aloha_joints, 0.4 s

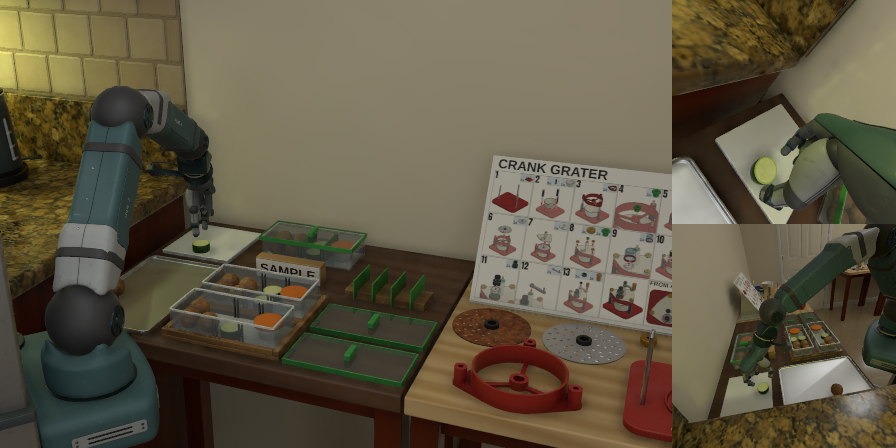R joints -54 33 86 33 0, 418 510 67, -10 -13 -99, 58 80 -16, 32, tips 15 14 124, 15 79 126, 6 44 74. Torso joints 487. Base. Camera -136 -1217 797, 43 82 -38, 89 -46 -1
[-0.935, 0.584, 1.501, 0.576, -0.006, 0.33, 0.015, 0.014, 0.124, 0.015, 0.079, 0.126, 0.006, 0.044, 0.074, 0.487, 0.000, 0.000, 0.000]

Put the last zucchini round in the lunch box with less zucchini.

[-0.936, 0.589, 1.500, 0.567, 0.000, 0.33, 0.015, 0.014, 0.124, 0.015, 0.079, 0.125, 0.006, 0.044, 0.074, 0.487, 0.000, 0.000, 0.000]
